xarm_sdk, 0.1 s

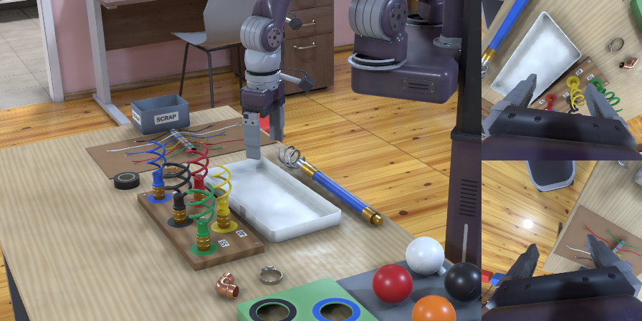R 413 27 178, 0 0 -100, 0 100 0, 94. L 174 529 192, 0 0 -100, 0 100 0, 94. Camera -513 1854 803, 45 -80 -40, -88 -47 -4
right.set_servo_cartesian([412.8, 26.7, 177.8, -179.9, -0.1, -180.0])
right.set_gripper_position(850)
left.set_servo_cartesian([173.6, 528.9, 191.8, -179.9, -0.1, 180.0])
left.set_gripper_position(850)

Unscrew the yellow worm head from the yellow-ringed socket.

left.set_servo_cartesian([173.8, 529.2, 191.7, -179.9, -0.1, 180.0])
